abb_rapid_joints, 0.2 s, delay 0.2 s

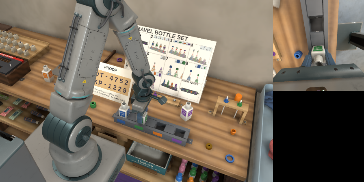R joints 6 26 -15 139 25 17 45, 367 -104 56, 1 1 -100, -100 -2 -1, 37. Torso joints 528. Base. Camera -251 -364 832, 66 31 -68, 42 -91 0
MoveAbsJ [5.5,26.0,-15.0,139.4,25.0,16.8,45.4], vmax, fine, tool0;
g_MoveTo 37.2;
Set_torso [528.0];
Set_base [0.0,0.0,0.0];

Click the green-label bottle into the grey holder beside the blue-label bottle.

MoveAbsJ [7.7,27.9,-12.6,139.5,26.7,14.5,43.6], vmax, fine, tool0;
g_MoveTo 31.2;
Set_torso [526.0];
